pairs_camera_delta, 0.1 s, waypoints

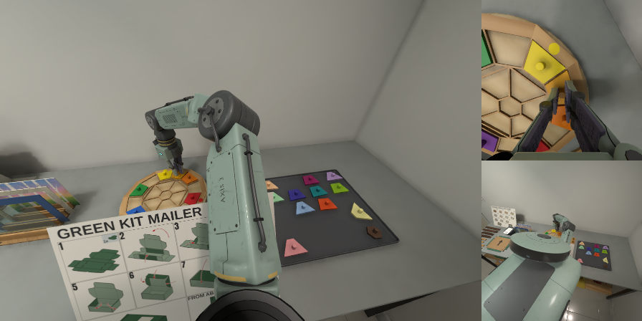R -277 45 739, 0 77 64, 51 -55 66, 10. Base. Camera 1349, 0 -77 -64

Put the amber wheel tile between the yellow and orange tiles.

position x=+0 y=+1 z=+1 rotation rx=+0.0 ry=+0.1 rz=+0.0 grip=+10 | base forward=+0 left=+0 turn_left=+0.0
